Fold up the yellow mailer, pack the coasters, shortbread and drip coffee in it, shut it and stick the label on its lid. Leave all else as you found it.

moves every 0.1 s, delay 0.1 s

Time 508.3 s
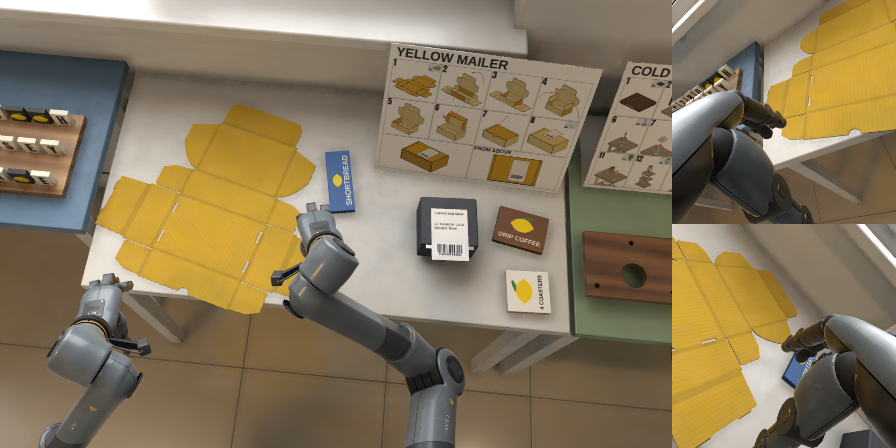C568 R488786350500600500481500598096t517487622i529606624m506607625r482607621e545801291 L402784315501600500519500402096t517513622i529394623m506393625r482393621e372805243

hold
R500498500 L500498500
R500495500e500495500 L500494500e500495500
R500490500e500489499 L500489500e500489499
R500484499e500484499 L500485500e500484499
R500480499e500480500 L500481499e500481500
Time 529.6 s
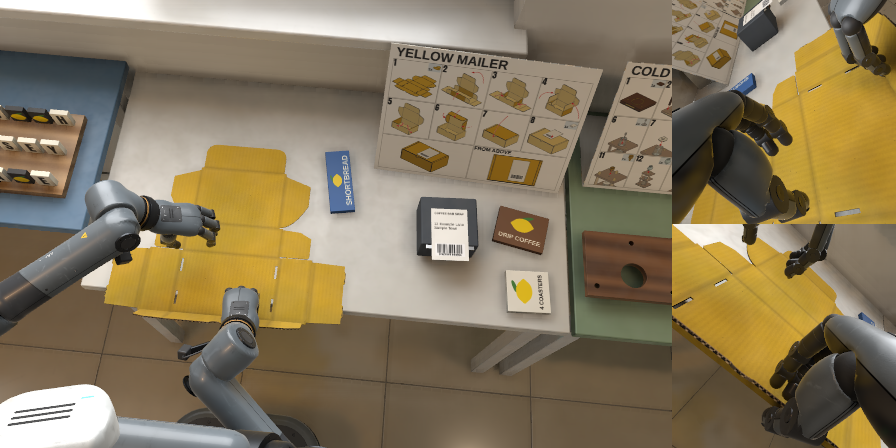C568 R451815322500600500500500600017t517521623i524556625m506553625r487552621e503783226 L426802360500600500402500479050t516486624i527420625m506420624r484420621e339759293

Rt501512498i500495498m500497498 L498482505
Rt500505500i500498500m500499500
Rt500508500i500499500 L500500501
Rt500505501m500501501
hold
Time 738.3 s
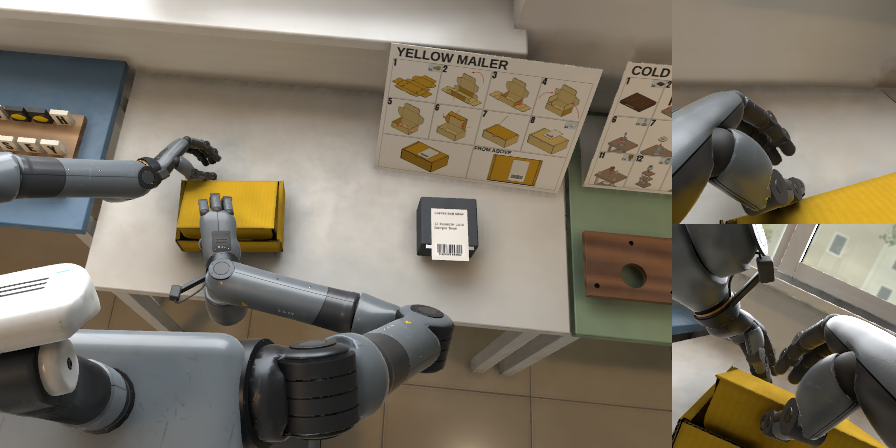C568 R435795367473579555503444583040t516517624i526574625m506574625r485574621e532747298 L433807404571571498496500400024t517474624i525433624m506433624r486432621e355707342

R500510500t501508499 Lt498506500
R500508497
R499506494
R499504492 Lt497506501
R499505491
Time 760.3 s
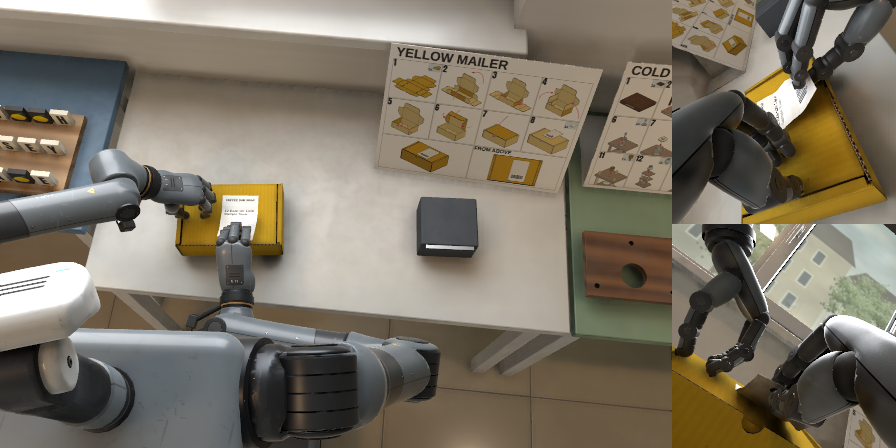C568 R447800362497556583498417556000t517539623i524551625m506552625r487547621e527754287 L425804376500600500402500478019t517471624i525435625m506435624r486434621e335722322

R500490509497500500500
R499489512496500500500
R500490513497500500500
R500490513497500500500
R500492512 Lm500499501
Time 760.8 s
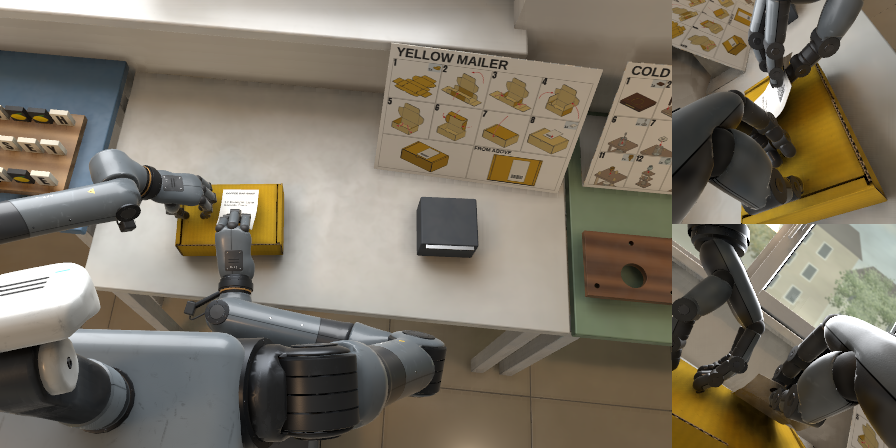C568 R447795367498560580499420560000t517539623i524552625m506552625r487547621e529752289 L426804376500600500402500478020t517472623i525435625m506436624r486434621e335722322

R500496507499500500500
hold
Lm500498501
hold
hold
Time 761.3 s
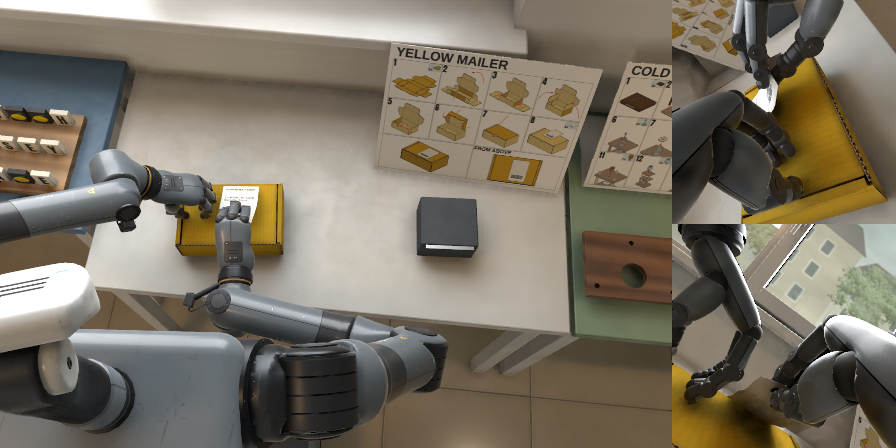C568 R447794370498561579499421561000t516540623i524552625m506552625r487547621e530751291 L426804376500600500402500478020t517472623i525435625m506436624r486434621e335722322

hold
Rt502508497i499493497
R500501501t502507498i500494498m500496498 Lm500497501
hold
hold
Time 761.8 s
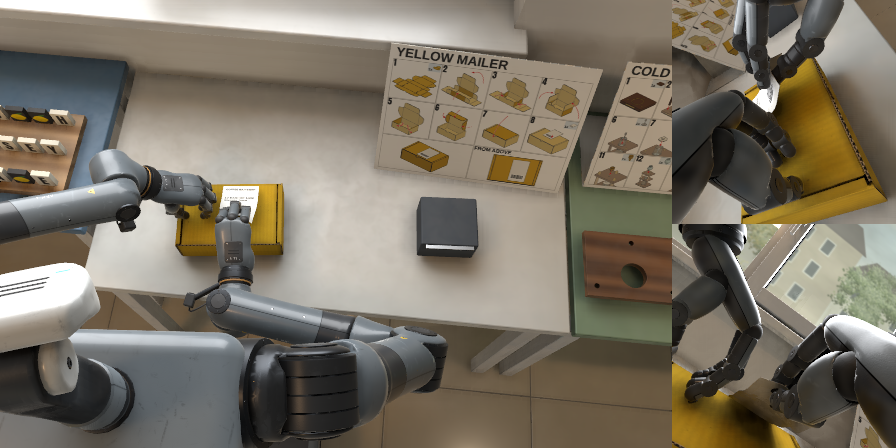C568 R447794370498561579499421561000t516539623i524552625m506552625r487547621e530751291 L426804376500600500402500478020t517472623i525435625m506436624r486434621e335722322

hold
R500499501
R500497501501500500500e501497504
R500495502 Lm500497501
R500495502501500500500
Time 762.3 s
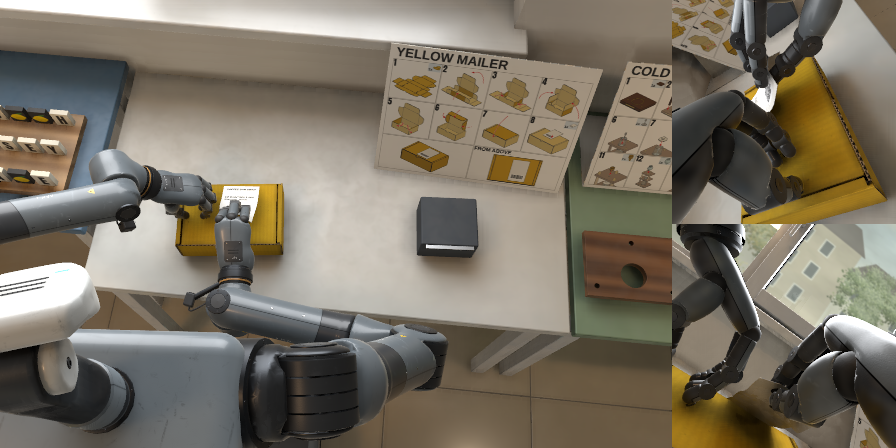C568 R447793370497561579498421561000t516539623i524551625m506552625r487547621e530751291 L425804376500600500402500478020t517471623i525435625m506435624r486434621e335722322

R500495502502500500500
R500495502502500500500
R500495503
R500495503502500500500
R500496502
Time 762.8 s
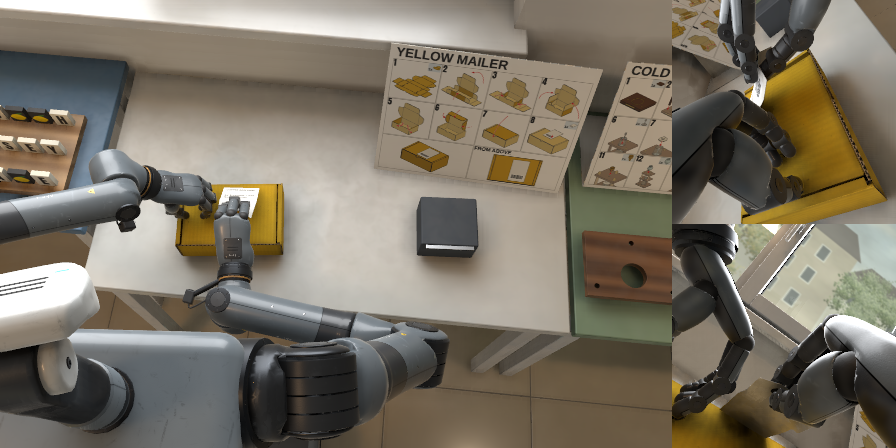C568 R447790371498559581499419559000t516539623i524551625m506552625r487547621e530750292 L425804376500600500402500478020t517471623i525435625m506435624r486434621e335722322

R500496502501500500500 Lm500497502
R500495502501500500500
R500495502502500500500
R500496502
R500496502501500500500 Lm500496502
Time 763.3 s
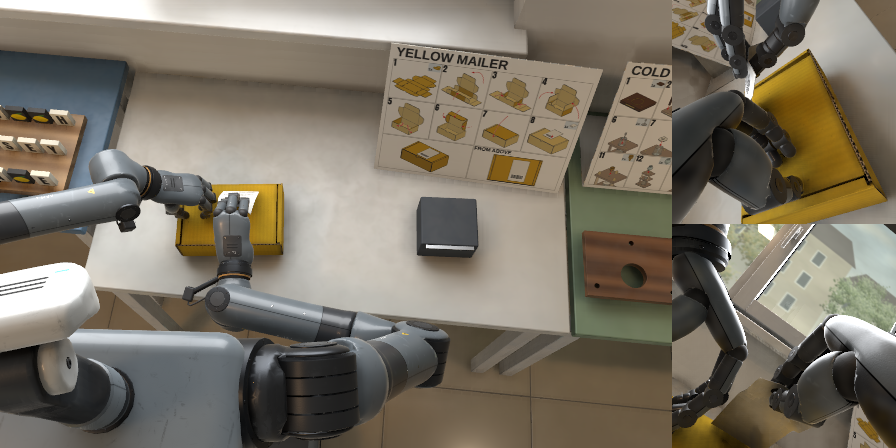C568 R447787372498556583499417556000t516539623i524551625m506552625r487547621e530750292 L426804376500600501402500478020t517472623i525435625m506436625r486434621e335722322

R500496502502500500500
R500496502 Lt499501501
R500496502501500500500
R501495502502500500500 Lm500495501
Lt499501500
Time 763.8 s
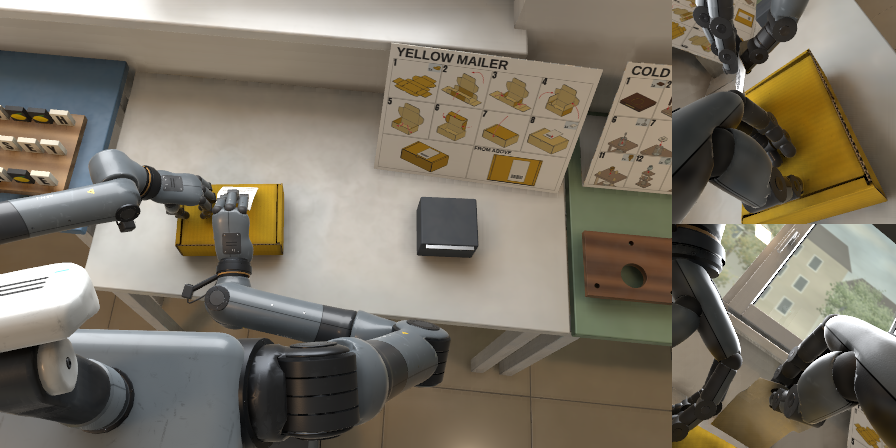C568 R447785373498554584498416554000t516539623i524551625m506552625r487547621e531750293 L425803376500600501402500478019t517471624i525435625m506435625r486434621e335722322

R500499501
Lm500497501
hold
R500501501 Lt499502500m500498501
R500506500500499500500 L500499501
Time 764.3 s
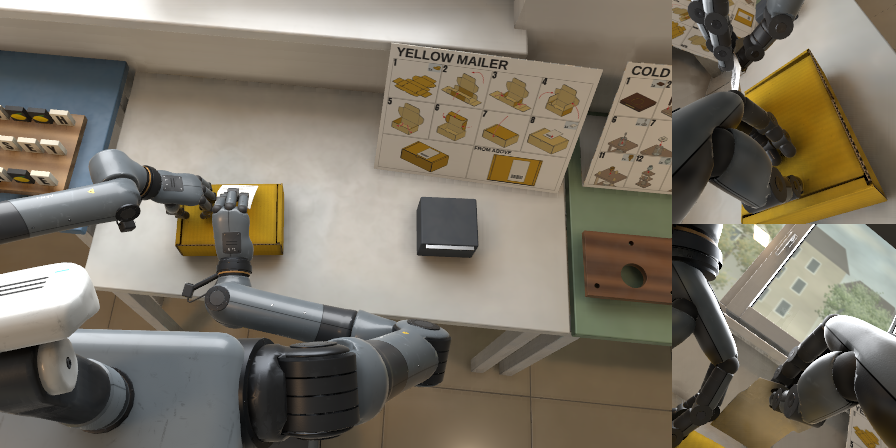C568 R447784373498553585498415553000t516539623i524551625m506552625r487547621e531750293 L425803376500600500402500478020t517471624i525435625m506433625r486434621e335722322

R499512499 L500493501
R499514496499499500500 L500487503t500500499m500500501
R499513493 L500484504t501499500m500502500
R500512491498499500500t503508498 L501485507m500503499
R500512491 L501487512
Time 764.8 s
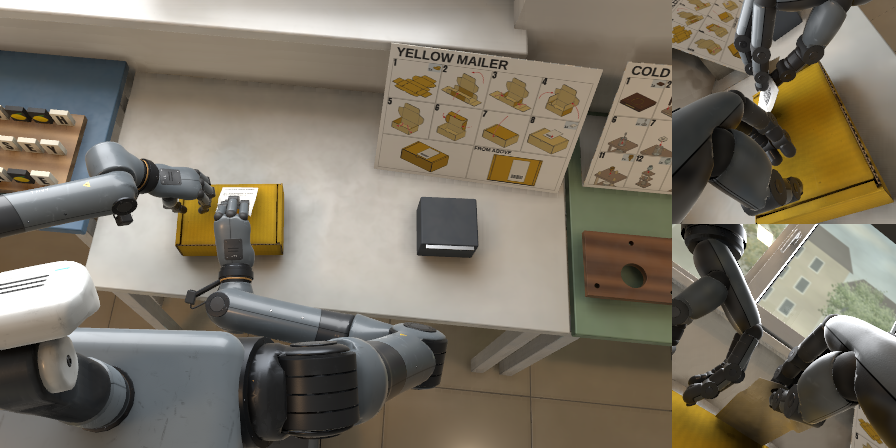C568 R446790371496554584498416554000t516539623i524551625m506552625r487547621e530751292 L425798377500600500402500478021t516472623i525435625m506433626r486434621e334719323

R501512492498500500500 L501489516
R500512493497500500500 L501490516e505492509
R500512494497500500500 L500492511
R500511495497500500500e498501501 L500496504
R500511496497500500500
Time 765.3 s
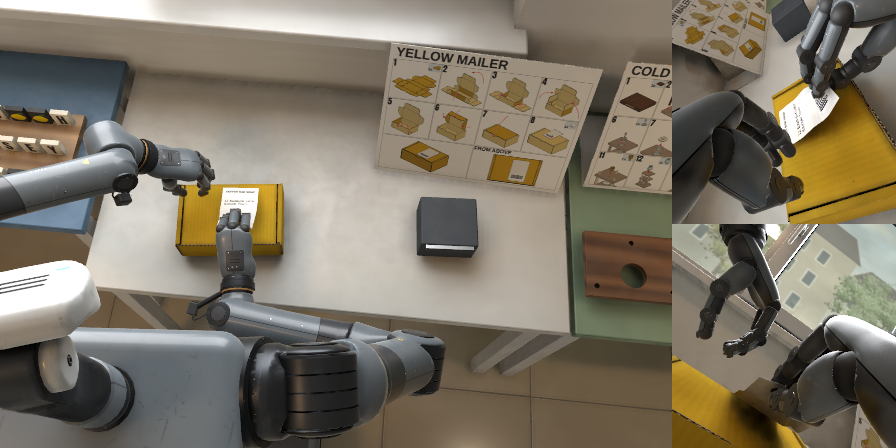C568 R447797367496558581497418558000t517539623i524552625m506552625r487547621e529752289 L426793384500600500402500478020t517472624i525435625m506435625r486434621e336716327

R500511498498500500500
R500508498
R500503499499500500500
hold
hold
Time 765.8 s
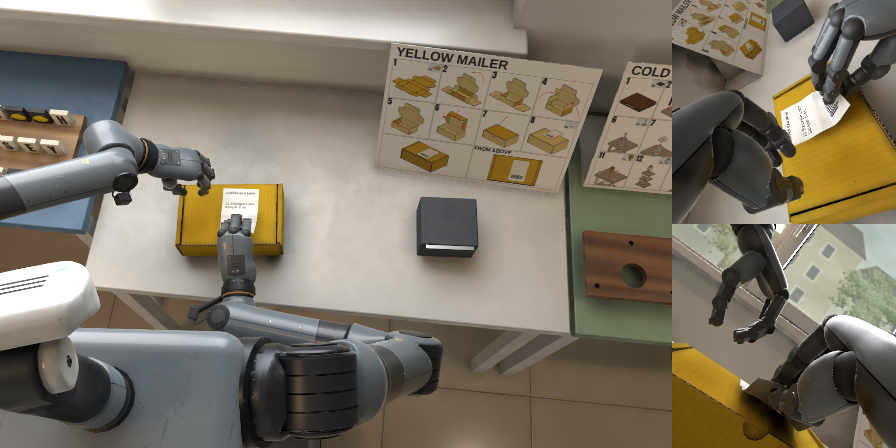C568 R447801366496560580497420560000t517539623i524552625m506552625r487547621e528752289 L426793384500600500402500478020t517472624i525435625m506435625r486434621e336716327

L516504502500500501500
L533508505500500502500
L540509505500500502500
L539509505500499502500
L534510504
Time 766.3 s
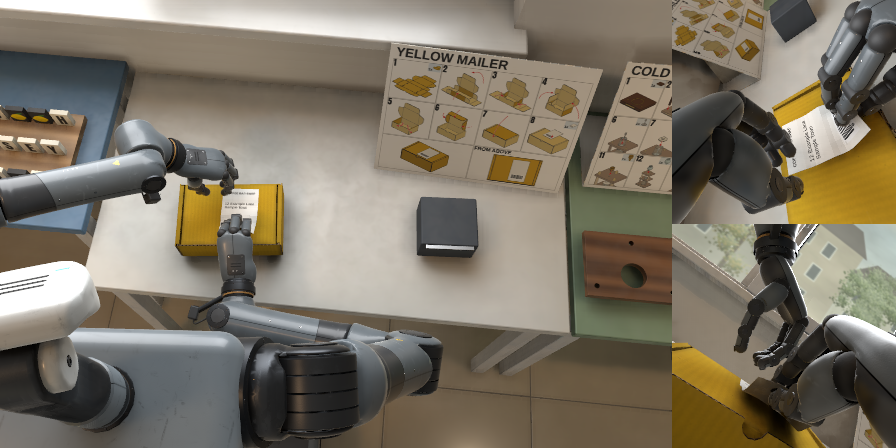C568 R447801366496560580497420560000t517539623i524552625m506552625r487547621e528752289 L439796386497600500402497478020t517472624i525435625m506435625r486434621e345720331

L526512503501500501500
L515513502
L505513501
L500512500500500500500
L499510500
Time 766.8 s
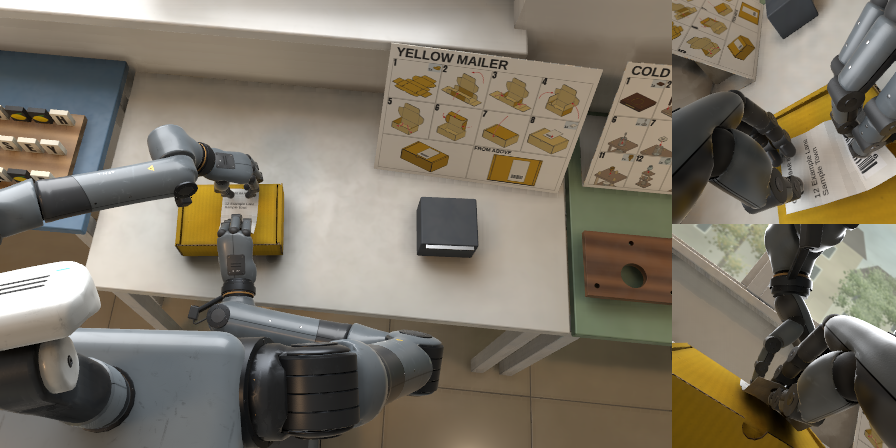C568 R447801366496560580497420560000t517539624i524552625m506552625r487547621e528752289 L449803387496600500403496478020t517472624i525435625m506435625r486434621e356725335

L498508499
L498507499
R500501502 L498500498i500498501
R500500503 L498493496i500497501m500498501
L500491489e491495499
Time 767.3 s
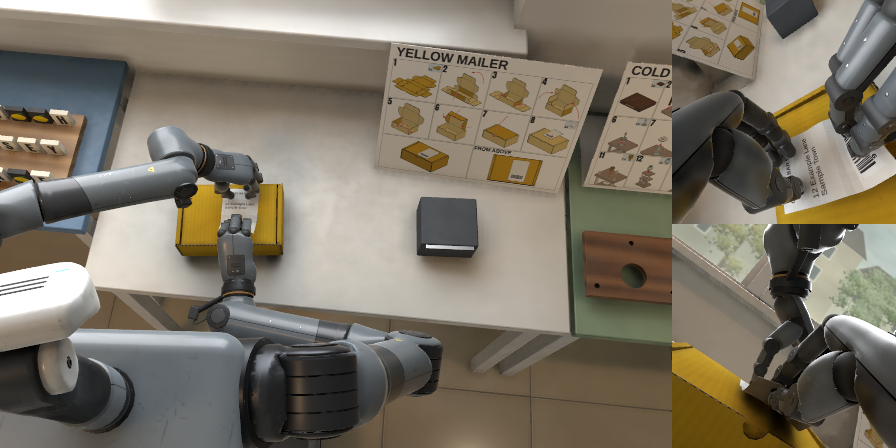C568 R447801366496560580497420560000t517539624i524552625m506551625r487547621e528752289 L449802386496600500403496478020t517472624i525435625m506435624r486434621e357726334

L500494483i500500499e490497498
L500501486i500501500
R500500500 L500507492
L500511496
L500511498
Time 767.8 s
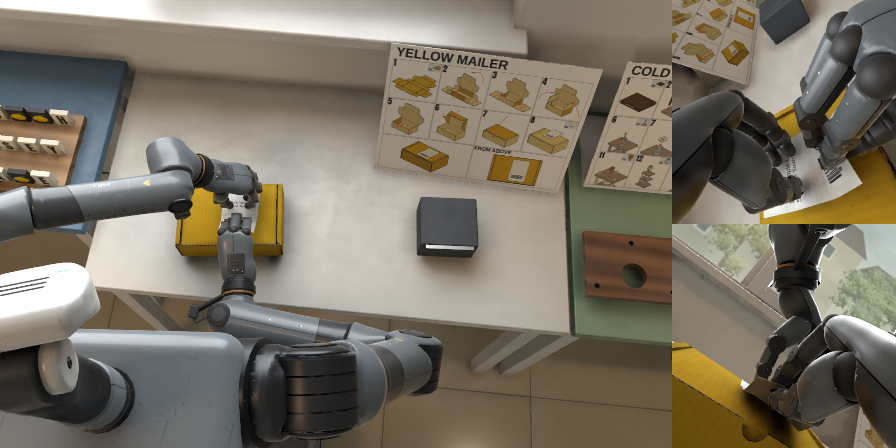C568 R447801367496560580497420560000t517539624i524552625m506551625r487547621e528753290 L449802381496600500403496478020t517472624i525436625m506434625r486434621e353725333

L498509499
Rt501510496i499493497m500496497r500498499
Rt501512496 Li500497501
Lt500498500
R500500500t501513496i499493497m500496498 Li500496501
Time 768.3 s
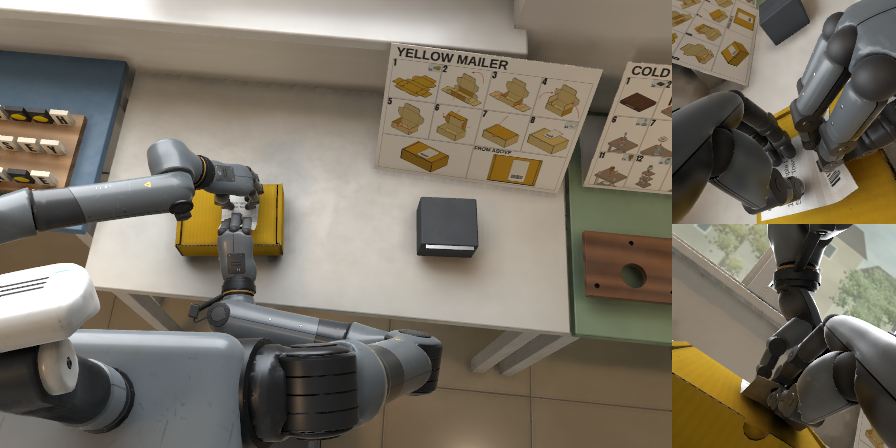C568 R447801367496560580497420560000t517538624i524551625m506551624r487548621e528753290 L449803380497600500403497478020t517473624i525437624m506434625r486434621e353726333

Lt500498499
Rr500497499 L498508499m500501500
Lt500498499i500496501
R500500501 Li500495501
hold
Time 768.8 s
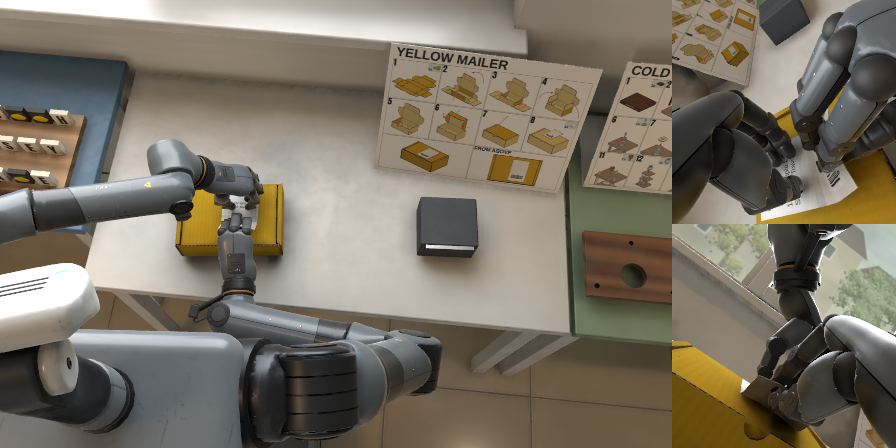C568 R447802367496560580497420560000t517538624i524551625m506551624r487548621e528753290 L449803380497600500403497478018t517471623i525437624m506435625r486434621e353726333

Li501494501
Lt500501501
Rm500497498r500497498 Li501493502
Rt501506498i500497499m500498499r500499499
R500499499t500499500i500501500m500501500r500501500 Lm500499500
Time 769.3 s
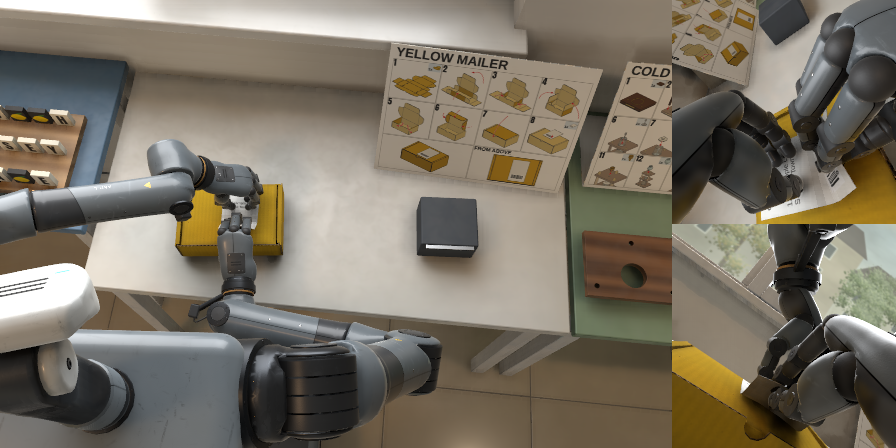C568 R447802367496560580497420560000t517538624i524551625m506551624r487548621e528753290 L449803380497600501403497478018t517470623i525436624m506435625r486434621e353726333

hold
R501499500t500499500i500502500m500502500r500502500 Lt499503500i501493502
Rt500499499i500503500m500503500r500503500
R501500501t500498499i500504500m500504500r500504500 Li501492502
Rt500492499i501511500m500510500r499513500
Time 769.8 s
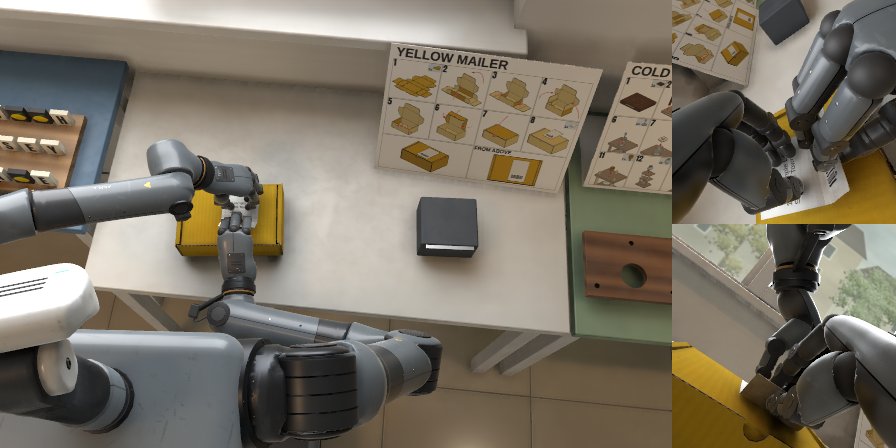C568 R447801367496560580497420560003t517534624i524553625m506553624r487550621e528753290 L449803380497600500403497478020t516472624i525436624m506435624r486434621e353726333

R500500501t500491499m500510500r499512500 Lt501499500
R500500502t499492499r499511500
Li501492502
Rr500502500
R501500501
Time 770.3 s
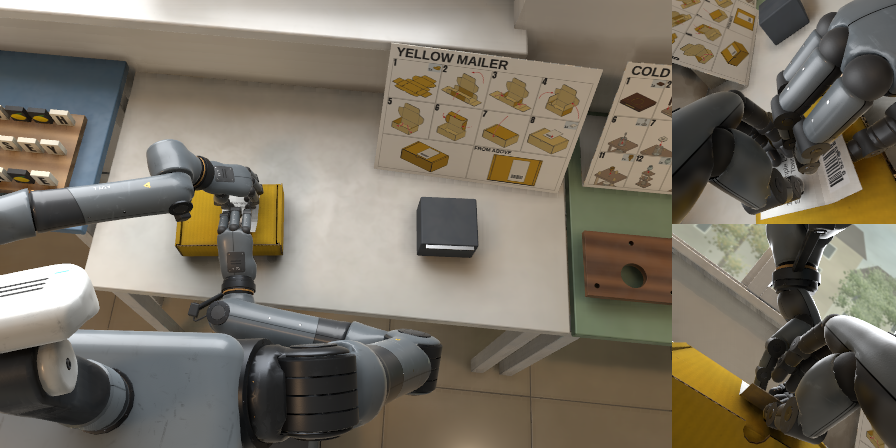C568 R447801368496560580497420560022t517525623i525564625m506564624r486564621e528753290 L449803380497600501403497478020t517472624i525436624m506435624r486434621e353726333

Rt500500501 Li501491502
Rt500501501 Lm500501501
Rt500502501
hold
Rt499502500 L498508500499500499500
